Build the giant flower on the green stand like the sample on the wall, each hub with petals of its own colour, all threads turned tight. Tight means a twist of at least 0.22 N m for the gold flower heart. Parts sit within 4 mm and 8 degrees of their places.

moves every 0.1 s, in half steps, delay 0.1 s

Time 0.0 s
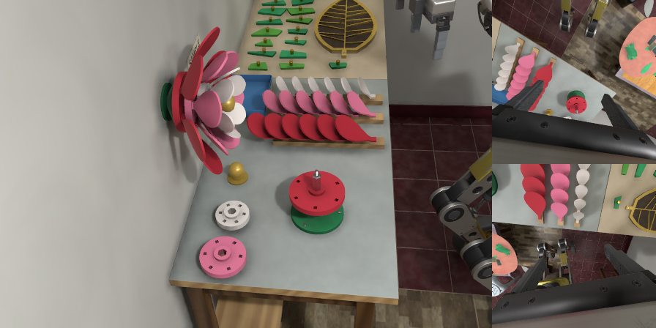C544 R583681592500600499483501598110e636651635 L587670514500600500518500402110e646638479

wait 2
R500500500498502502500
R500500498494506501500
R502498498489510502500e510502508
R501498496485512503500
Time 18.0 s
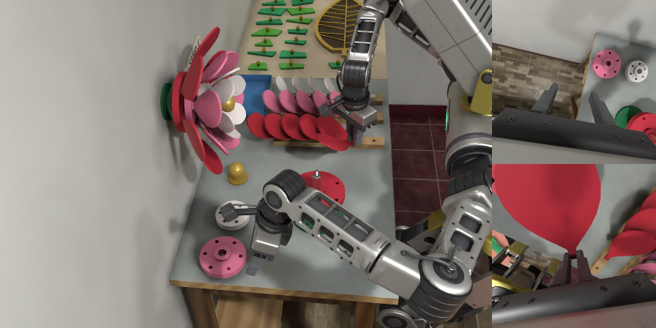C544 R547739509503600502435500576012e570672572 L484723411466594505515500599060e560687366

R432450399500448502500e452496402
R432450399498448502500e459500395
R430454397497446503500e466504390
R432462399497448503500e474510386
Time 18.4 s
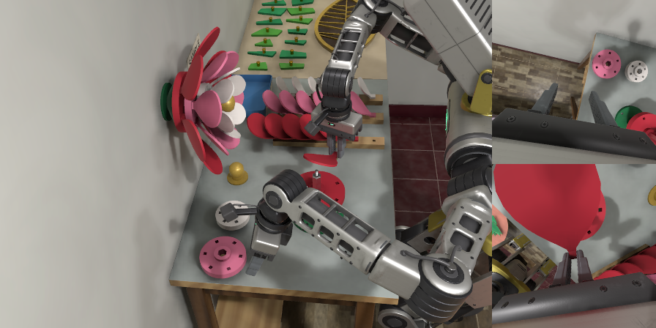C544 R533728487502600502411501546012e561672549 L484723411466594505515500599060e560686366

R439486411498454502500e480520393
R450516430500462502500
R468556458499478504500
R486586487500492502500
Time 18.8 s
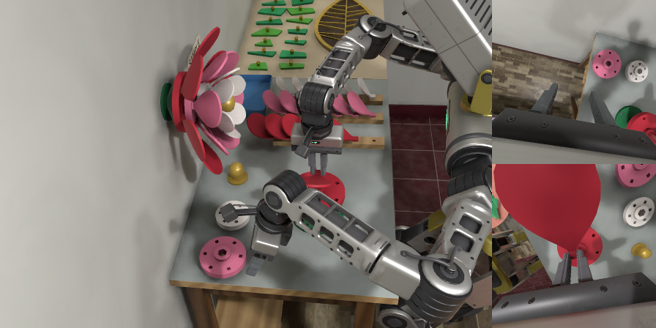C544 R522728468501600501401501516012e557678530 L484723411466594505515500599060e560686366

R496582501
R497560503e493522505
R498534502
R500516502
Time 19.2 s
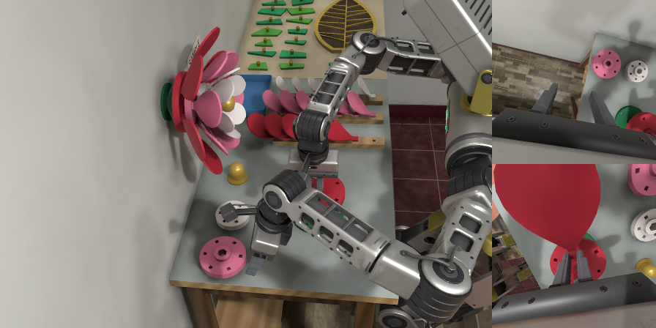C544 R521743468501600501401500514012e555684531 L484723411466594505515500599060e560686366

hold
R500502500
hold
R500500500
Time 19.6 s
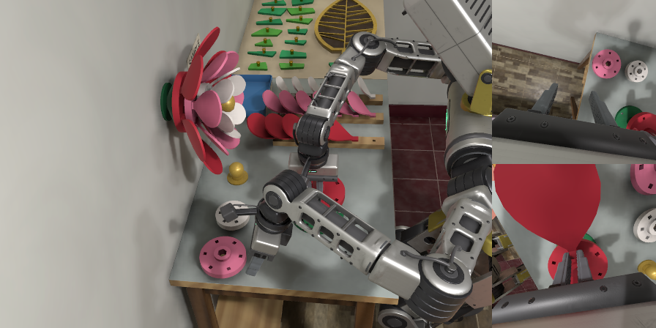C544 R521744468500600501401500514012e555684531 L484723411466594505515500599060e560686366

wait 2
R500502498
R503506497
R505510497500498502500
R502510498
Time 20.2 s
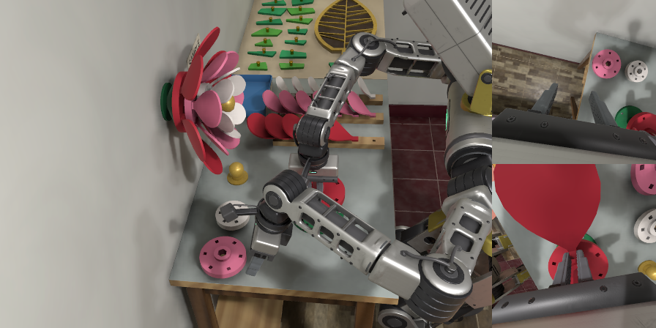C544 R521745467500600501401500514012e555685531 L484723411466594505515500599060e560686366

R500510500
R500512500
R500512500
R500512500
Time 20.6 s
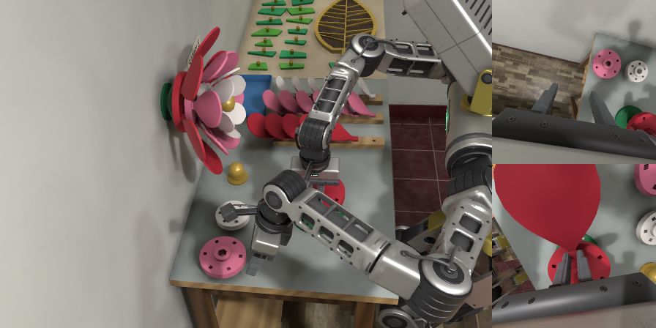C544 R521747467500600501401500514012e555686531 L484723411466594505515500599060e560686366

R500512500
R500512500
R500510500
hold
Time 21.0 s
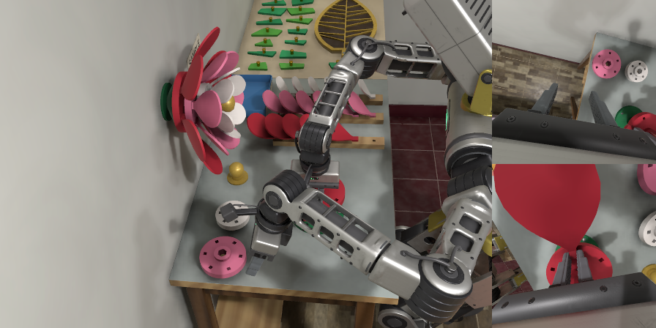C544 R521750467500600501401500514012e555687531 L484723411466594505515500599060e560686366

hold
R500500500500500500510
R500500500500500500507
hold
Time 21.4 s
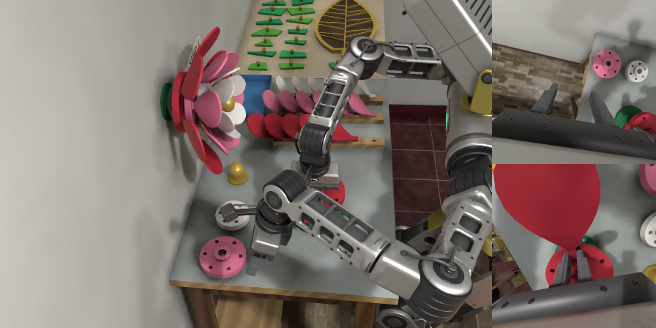C544 R521750467500600501401500514022e555687531 L484723411466594505515500599060e560686366

R500486500
R500466500
R500438500500508500500
R500412500500518500500e513454495
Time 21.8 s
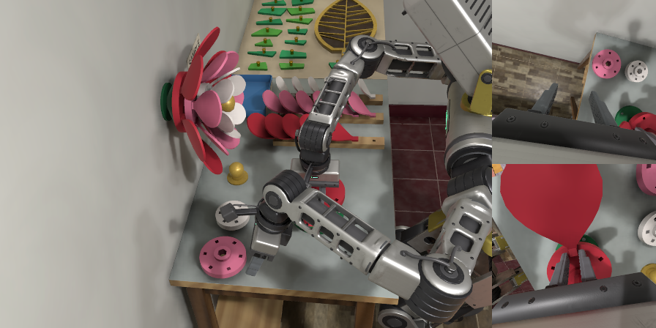C544 R521746467500600501401500514019e555684531 L484723411466594505515500599060e560686366

R509410516502530500500e516446510
R522430542502544498511e516452538
R535460575500554498500e518460580
R547488602500562498500e525468612
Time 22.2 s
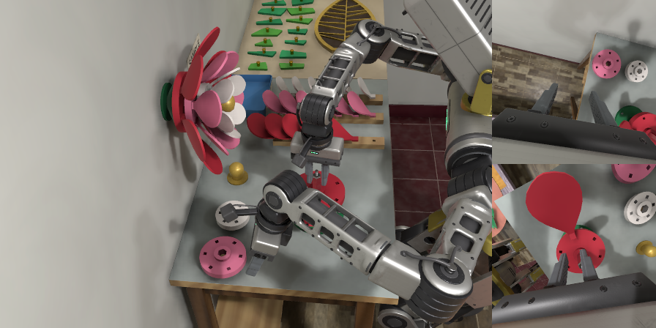C544 R524729473500600502408499540030e559674540 L484723411466594505515500599060e560687366

R556508619500564498500e533476624
R558518621500562498500e543484622
R558520621501560496500e553490616
R558522621501560496500e562498612
